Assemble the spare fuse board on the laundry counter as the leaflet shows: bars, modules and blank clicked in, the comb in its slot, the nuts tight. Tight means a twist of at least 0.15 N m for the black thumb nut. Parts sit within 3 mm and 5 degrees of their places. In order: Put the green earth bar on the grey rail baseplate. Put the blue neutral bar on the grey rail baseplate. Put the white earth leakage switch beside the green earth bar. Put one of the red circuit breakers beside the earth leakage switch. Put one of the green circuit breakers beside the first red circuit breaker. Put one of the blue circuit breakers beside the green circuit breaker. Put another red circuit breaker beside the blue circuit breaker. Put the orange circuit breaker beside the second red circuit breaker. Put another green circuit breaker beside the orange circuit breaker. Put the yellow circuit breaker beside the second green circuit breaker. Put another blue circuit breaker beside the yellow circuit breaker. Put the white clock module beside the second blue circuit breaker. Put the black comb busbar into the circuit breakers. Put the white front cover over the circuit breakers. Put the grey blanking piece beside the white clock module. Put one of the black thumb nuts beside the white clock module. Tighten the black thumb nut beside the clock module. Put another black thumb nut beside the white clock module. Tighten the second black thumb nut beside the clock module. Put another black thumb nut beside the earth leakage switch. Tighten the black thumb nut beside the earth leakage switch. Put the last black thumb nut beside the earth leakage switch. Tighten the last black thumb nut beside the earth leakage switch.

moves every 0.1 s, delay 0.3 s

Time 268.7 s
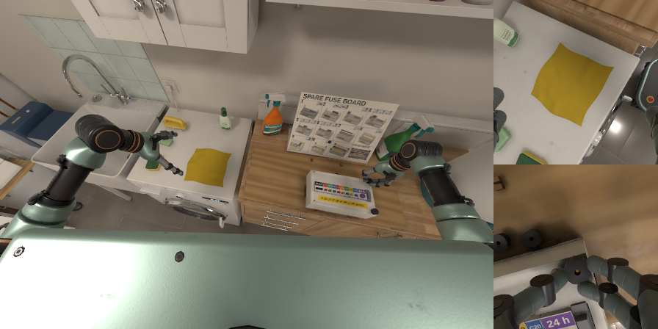C561 R636660323500600500591500458012t500484645i512518647m488509644e622594245 L436620333533588534529525407126t500575645i512426647m488426647e379594248

R500482500500499500500t500495500m500509502
R499485499500496500500i500502500m500509502
R498491500500486500500m500508502
R497495501501474500500
R494498504501460500500t500499500
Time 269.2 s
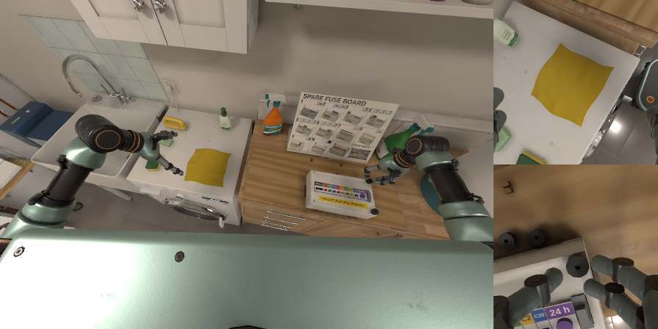C561 R636654323500600500592500460024t500478645i512523647m488516645e624592245 L436620333533588534529525407126t500575645i512426647m488426647e379594248

R493499505500450500500
R493500506500444499500
R493499506501442499500
R492499506501442500500
R492499506500441500500
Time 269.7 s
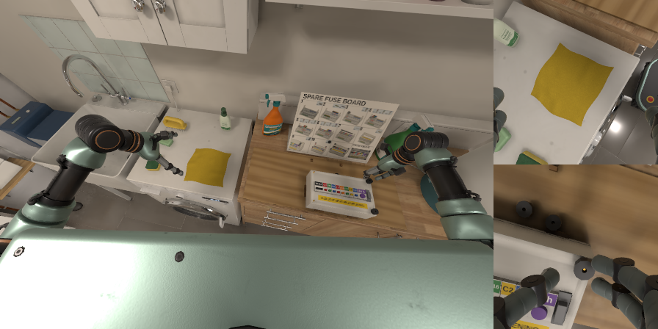C561 R634653326499600500597501523029t500476645i512523647m488522646e623592246 L436620333533588534529525407126t500575645i512426647m488426647e379594248

R493499506500440499500m500501501
R492499506501441499500
R492498506501442500500
R492499506500442500500
R493499506500441499500
